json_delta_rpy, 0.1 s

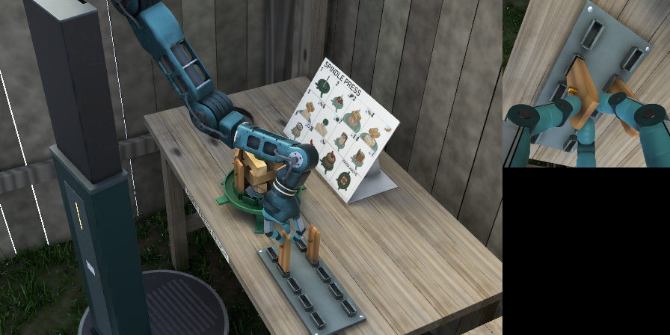R 187 -451 151, 16 -4 -99, 96 -23 17, 17, tips 0 -15 153, 16 9 154, -15 9 154. Base. Camera -620 -1279 1302, 50 60 -63, 77 -64 1

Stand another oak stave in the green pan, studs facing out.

{"arm": {"position": {"x": 3.2, "y": 5.5, "z": 8.1}, "rotation": {"roll": 0.3, "pitch": 0.4, "yaw": 3.3}, "grip": 0.02}}
